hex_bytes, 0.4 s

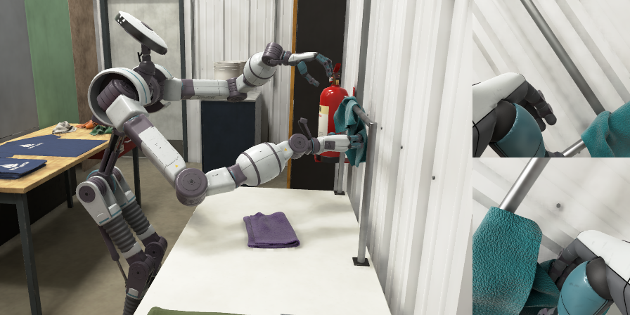R 473 370 1696, 68 2 74, 74 0 -68, 40, tips 21 28 153, 30 89 154, 6 88 154. L 378 144 1892, 61 77 -19, -73 64 23, 45, tips 21 -26 153, 30 -91 154, 6 -91 154. Base. Camera 1502, 0 26 97, 100 0 0

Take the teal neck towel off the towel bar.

95285F77480390A80FA9F8008008008008008008008008008008008008008008009F4800800800800800800800800800800800800
